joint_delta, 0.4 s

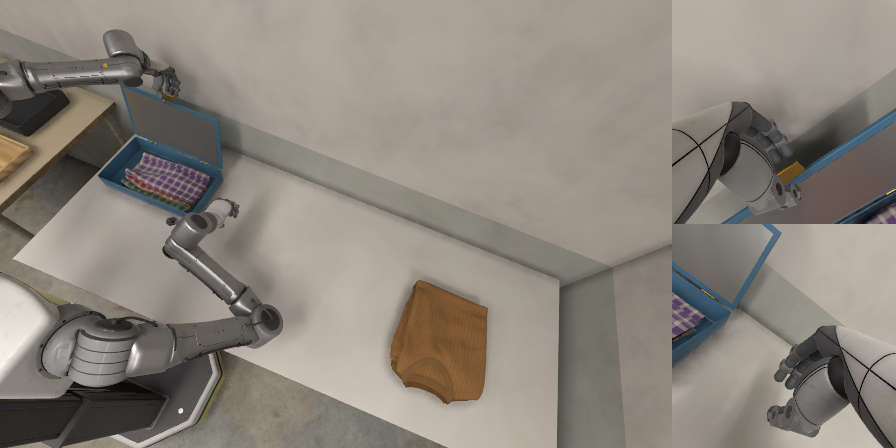R joints 29 41 -44 136 10 -97 64, 557 -175 968, 17 0 -98, 98 -1 17, 30, tips 15 28 134, 25 74 135, 6 74 135, -11 74 131. L joints 98 43 -92 67 87 -61 48, 846 179 1122, -12 0 -99, -99 1 12, 35, tips 14 -25 134, 25 -76 135, 7 -77 136, -11 -77 131. Torso joints 753. Base. Camera 143 -602 1982, 48 6 -87, 35 -93 14

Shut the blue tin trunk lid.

R499501501500500501500501t500500500i500500500m500500500r500500500 L496501499505495504506501t500500500i500500500m500500500r500500500 B500500500
